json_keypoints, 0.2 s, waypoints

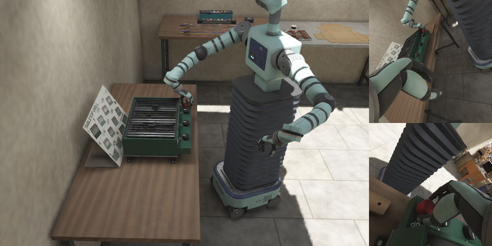R 460 -107 120, 0 0 -100, -81 58 0, 26, tips 13 13 104, 12 66 105, 5 37 62. L 328 569 258, 0 0 -100, -34 94 0, 26, tips 13 -20 105, 18 -58 105, 4 -59 105. Base. Camera 1024 1418 1176, -27 -76 -59, -94 33 1
{"right": {"points": [460.8, -106.1, 240.3, 478.9, -119.9, 120.2, 441.6, -93.1, 120.3], "thumb": [13.1, 12.9, 104.4], "index": [12.3, 65.9, 105.2], "middle": [5.4, 36.9, 62.1]}, "left": {"points": [328.2, 569.4, 377.8, 320.0, 590.5, 257.8, 335.8, 547.4, 257.9], "thumb": [12.8, -20.1, 104.5], "index": [17.8, -58.4, 105.4], "middle": [3.6, -58.9, 105.1]}, "base": [0.0, 0.0, 0.000]}

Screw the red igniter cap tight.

{"right": {"points": [460.9, -106.3, 240.8, 477.1, -118.6, 120.8, 443.3, -94.8, 120.9], "thumb": [13.1, 16.9, 104.4], "index": [13.3, 61.9, 105.2], "middle": [5.5, 36.7, 61.6]}, "left": {"points": [328.2, 569.0, 377.9, 320.0, 590.3, 257.9, 335.8, 547.1, 258.0], "thumb": [12.3, -19.9, 105.0], "index": [17.8, -57.6, 104.6], "middle": [3.7, -58.9, 105.1]}, "base": [0.1, -0.1, 0.000]}
